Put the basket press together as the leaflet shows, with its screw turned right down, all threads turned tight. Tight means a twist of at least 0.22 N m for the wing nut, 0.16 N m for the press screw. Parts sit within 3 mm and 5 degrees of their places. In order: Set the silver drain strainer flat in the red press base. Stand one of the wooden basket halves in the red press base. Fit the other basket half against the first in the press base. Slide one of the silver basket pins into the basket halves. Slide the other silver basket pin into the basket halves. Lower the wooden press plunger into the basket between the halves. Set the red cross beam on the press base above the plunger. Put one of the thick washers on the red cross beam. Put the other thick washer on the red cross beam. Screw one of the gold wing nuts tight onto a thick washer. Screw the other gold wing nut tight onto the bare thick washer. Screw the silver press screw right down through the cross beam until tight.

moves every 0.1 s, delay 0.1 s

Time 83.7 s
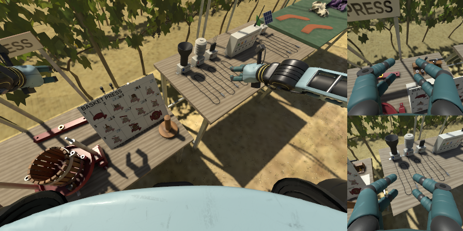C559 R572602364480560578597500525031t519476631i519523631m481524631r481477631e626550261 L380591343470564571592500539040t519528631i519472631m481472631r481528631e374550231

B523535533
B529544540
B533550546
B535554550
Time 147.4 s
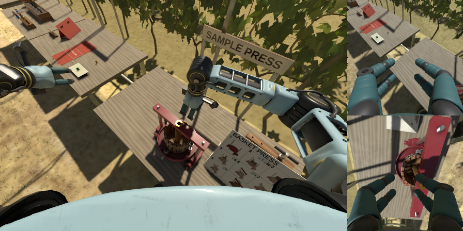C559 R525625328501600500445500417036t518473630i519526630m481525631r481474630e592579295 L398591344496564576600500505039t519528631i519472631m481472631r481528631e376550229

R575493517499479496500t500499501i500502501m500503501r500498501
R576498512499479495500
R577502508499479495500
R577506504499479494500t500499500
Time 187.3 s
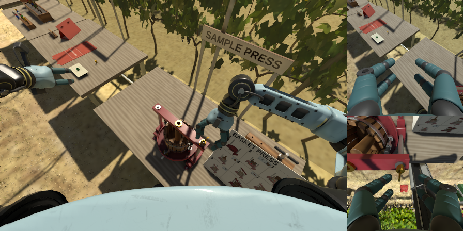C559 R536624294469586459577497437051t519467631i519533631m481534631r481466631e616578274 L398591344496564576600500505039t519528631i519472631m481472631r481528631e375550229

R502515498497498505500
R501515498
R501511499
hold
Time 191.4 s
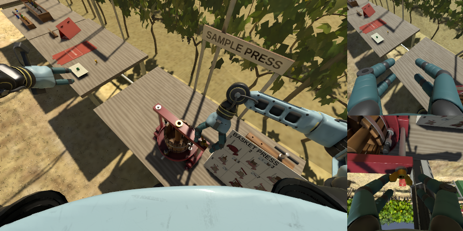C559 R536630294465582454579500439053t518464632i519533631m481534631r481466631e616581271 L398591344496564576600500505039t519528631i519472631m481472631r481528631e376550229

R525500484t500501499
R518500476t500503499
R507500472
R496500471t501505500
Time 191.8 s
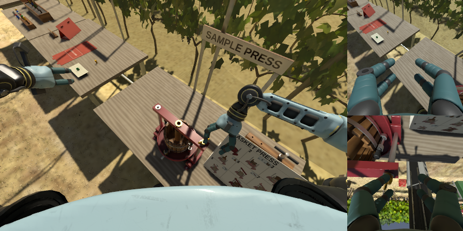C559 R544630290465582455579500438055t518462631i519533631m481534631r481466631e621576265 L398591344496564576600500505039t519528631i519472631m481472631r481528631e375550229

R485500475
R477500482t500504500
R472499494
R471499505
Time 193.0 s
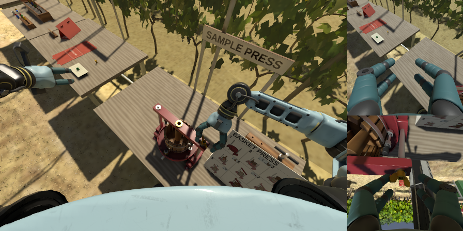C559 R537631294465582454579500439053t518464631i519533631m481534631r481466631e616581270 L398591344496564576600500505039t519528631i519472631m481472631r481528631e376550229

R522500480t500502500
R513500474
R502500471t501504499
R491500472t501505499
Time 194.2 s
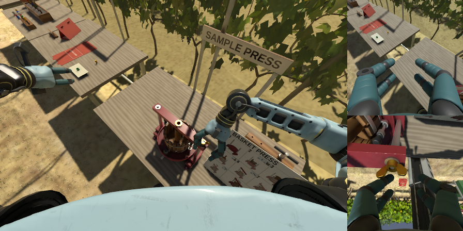C559 R533631286465582455579500438047t518470631i519533631m481534631r481466631e616582270 L398591344496564576600500505039t519528631i519472631m481472631r481528631e375550230

hold
Rt500498500
hold
R501500499t501500500
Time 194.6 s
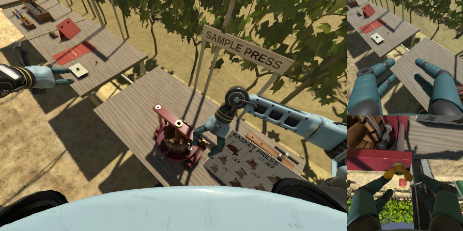C559 R533631289465582455579500439053t518464631i519533631m481534631r481466631e615583270 L398591344496564576600500505039t519528631i519472631m481472631r481528631e375550229

Rt501501500
R501495500t500502499
R501486499
R501481500504493500500t500499500i500488500m500488500r500512500
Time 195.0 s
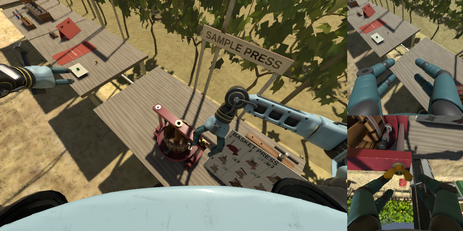C559 R533631290465582455579500439053t519464631i519533631m481534631r481466631e615583271 L398591344496564576600500505039t519528631i519472631m481472631r481528631e375550229

R501482502509482500500
R500489504514471500500t500501500i500493500m500492500r500508500
R500495504518464500500t500508500i500496499m500496499r500504499
R500499504520461500500t500505500i500497500m500497500r500503500
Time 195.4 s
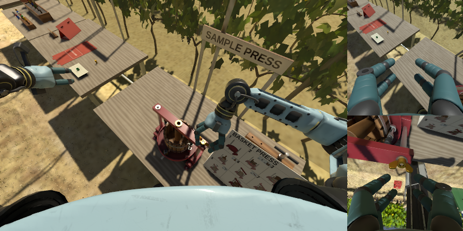C559 R533625290470585456586503448045t519464631i519525631m481525631r481475631e613582274 L398591344496564576600500505039t519528631i519472631m481472631r481528631e375550229

R500500505521460500500t500512500r500503500
R500500504520460500500t500504499i500494499m500493499r500506499
R501501504520459500500t500510498i500484495m500483495r500516495
R501501504520460500500t500501500i500499500m500499500r500501500
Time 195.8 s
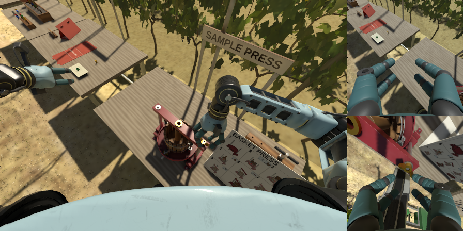C559 R533625293490595470599511501030t519474631i519521631m481521631r481479631e609582280 L398591344496564576600500505039t519528631i519472631m481472631r481528631e375550229

R501501504520460501500t500507499i500493498m500494498r500507498
R502501503518464501500t500501501i500508502m500509502r500492502
R502501502515471500500i500507502r500494502
R502501501510481500500t500499501i500507502m500507502
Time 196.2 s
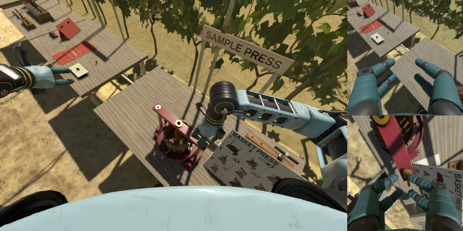C559 R534626295499600491587505549018t519480630i519514629m481514629r481486629e608581282 L398591344496564576600500505039t519528631i519472631m481472631r481528631e375550229

R501500500506490500500
hold
hold
hold
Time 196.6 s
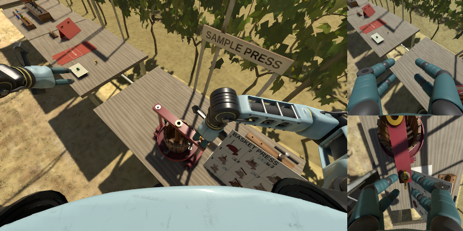C559 R534626296500600500577500563026t519479631i519520631m481521631r481480631e608580281 L398591344496564576600500505039t519528631i519472631m481472631r481528631e375550229

R501507499
R501515499t500505500i500496500m500495500r500505500
R501519499
R502518499t500505500i500495500m500495500r500505500
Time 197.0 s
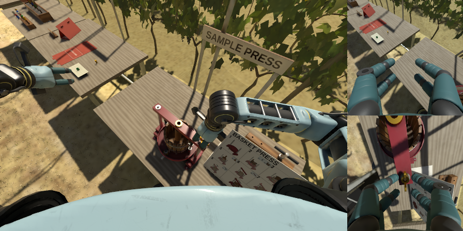C559 R534629296500600500577500563022t519481631i519519631m481519631r481481631e609581281 L398591344496564576600500505039t519528631i519472631m481472631r481528631e375550229

R501511499500502500500t500505500i500495500m500495500r500505500
R501506499500504500500t500505500i500496500m500495500r500505500
R501501499500509500500t500505500i500495500m500495500r500505500
R501500499500515501500t500505500i500496500m500495500r500505500
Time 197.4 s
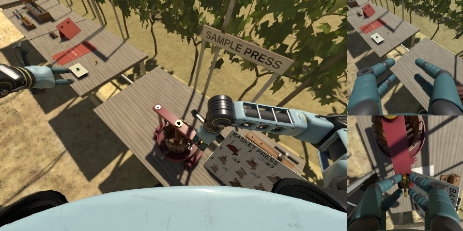C559 R534633296500600500579500562012t519487631i519514631m481514631r481487631e608582280 L398591344496564576600500505039t519528631i519472631m481472631r481528631e375550229

R501499499500524501500t500505500i500496500m500495500r500505500
R501500499500533500500t500500499i500495500m500499500r500505500
R501500499500544500500t500499499r500505500
R501500499500551500500i500495500r500500499
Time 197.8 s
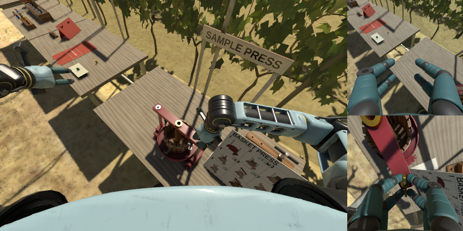C559 R534633296500600500594500534004t519489631i519509631m481511632r481492631e609583279 L398591344496564576600500505039t519528631i519472631m481472631r481528631e375550229

R501500499501556500500t500505498i500495497m500491496r500506497
R501500499501557500500t500516493i500482489m500476488r500519489
R501500499500558500500t500524488i500471480m500465478r500531479
R501499499500558500500t500525485i500468476m500463473r500534474
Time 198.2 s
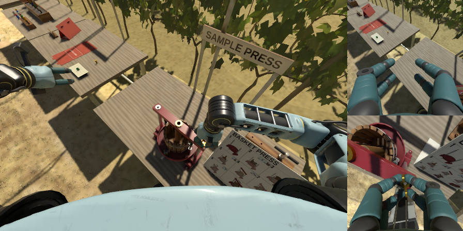C559 R534633296500600500595500469000t519489631i519505630m481510631r481495630e608586277 L398591344496564576600500505039t519528631i519472631m481472631r481528631e375550229

R501499499500558500500m500463474
R501499499500558500500t500524486i500469477r500533475
R500499499500559500500
R501500499500498500500r500532476
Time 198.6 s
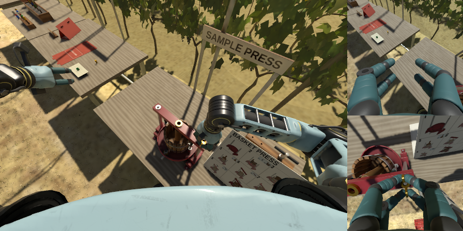C559 R534633296500600500554500416000t518490630i519504629m481511632r481496630e607590275 L398591344496564576600500505039t519528631i519472631m481472631r481528631e375550229

hold
hold
Rt500522487r500534474
hold
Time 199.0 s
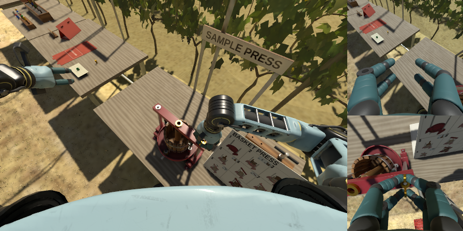C559 R534633296500600500562500421000t519492630i519507630m481508631r481493631e607590276 L398591344496564576600500505039t519528631i519472631m481472631r481528631e376550229

Rt500519489i500469479m500469478r500533477
Rt500509496i500485492m500484492r500516492
Rt500499500i500501500m500501500r500499500
Rt500497500i500503500m500503500r500497500
R501500499t500496500i500504500m500504500r500496500
hold
Rt500499500
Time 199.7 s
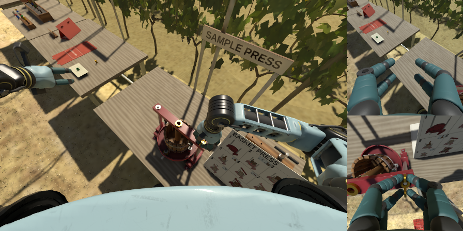C559 R534633296500600500562500422005t519489630i519510631m481511631r481490631e607590276 L398591344496564576600500505039t519528631i519472631m481472631r481528631e375550229

Rt500499500i500502500m500502500r500497500
Rt500499501m500502500r500497500
Rt500498501i500502501
hold
Rr500499500
Ri500501500
hold
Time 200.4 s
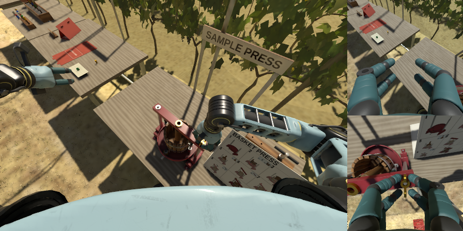C559 R534633296500600500562500422011t519486631i519514631m481514631r481486631e607590276 L398591344496564576600500505039t519528631i519472631m481472631r481528631e375550229

hold
R501490499
R501477499t500497500i500502500m500502500r500498500e501488510
R513466505500502501500t500485500i500514500m500514500r500486500e511476507
R530463514499504501500t500474500i500526500m500526500r500474500
R549465523498506502500
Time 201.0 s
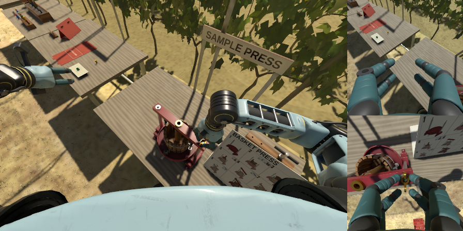C559 R535627296500600500562500422020t519481631i519518631m481518631r481482631e608586278 L398591344496564576600500505039t519528631i519472631m481472631r481528631e375550229

R561468527498506502500
R570471522499506501500
R574473513
R575475502501502498500
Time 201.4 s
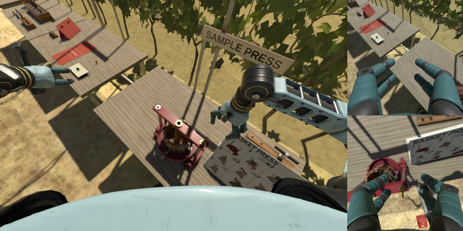C559 R550616304497600498557500418063t519460631i519539631m481539631r481461631e621572268 L398591344496564576600500505039t519528631i519472631m481472631r481528631e375550229

R575477492502500497500
R575478484503499495500
R575479478504498495500
R574481474504497494500e488439426
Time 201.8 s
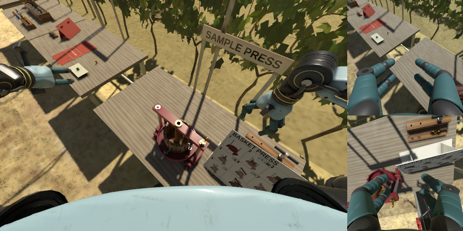C559 R576608305499600499555500417064t519460631i519540631m481540631r481460631e630551246 L398591344496564576600500505039t519528631i519472631m481472631r481528631e375550229

R574484472504496494500e480452430
R573494471503496494500e477467439
R573506470503497495500e477478451
R568524473502497496500
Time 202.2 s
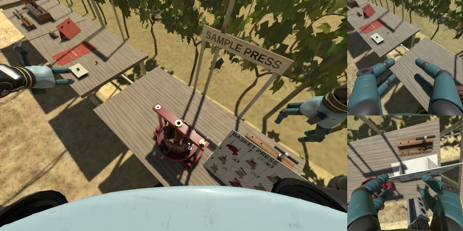C559 R605602296505600505559501419065t519460631i519540631m481540631r481460631e624532221 L398591344496564576600500505039t519528631i519472631m481472631r481528631e375550230

R561540475
R550556480500498498500
R540566485499499499500
R529573489498499500500
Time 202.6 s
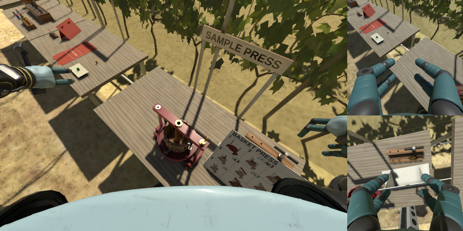C559 R627614288507599508561502421065t519460631i519541631m481540631r481460631e620529213 L398591344496564576600500505039t519528631i519472631m481472631r481528631e375550230

R521577492498500501500
R514579495498500501500
R510581496498501502500
R507581497497501502500
